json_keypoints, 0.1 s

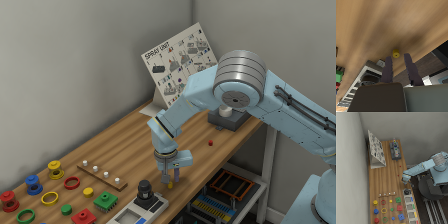R 526 185 35, 1 0 -100, -65 -76 -1, 25. Base. Camera -19 835 807, 53 -66 -53, -79 -61 -4
{"arm": {"points": [524.0, 184.7, 155.1, 540.1, 202.1, 35.4, 511.3, 168.2, 34.9]}, "base": [0.0, 0.0, 0.000]}

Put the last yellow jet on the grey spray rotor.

{"arm": {"points": [524.6, 184.3, 142.6, 540.7, 201.6, 22.9, 511.8, 167.7, 22.4]}, "base": [0.0, -0.1, 0.000]}
